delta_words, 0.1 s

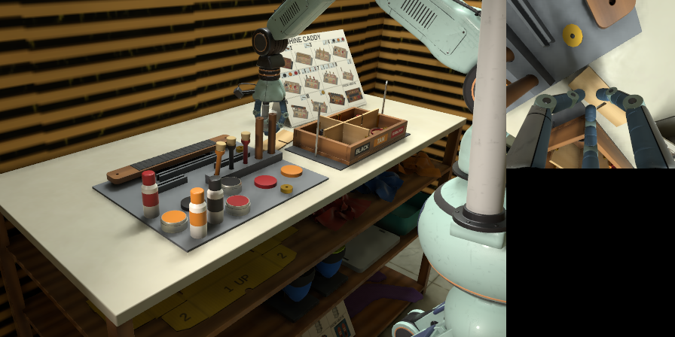R 54 466 1266, 2 100 -1, 26 0 96, 21, tips 0 -18 146, 16 9 147, -16 9 147. Base. Camera 527, 1 43 91, 100 -2 0

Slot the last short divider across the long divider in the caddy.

R open 1t500500500i500500499m500500500 B500500500
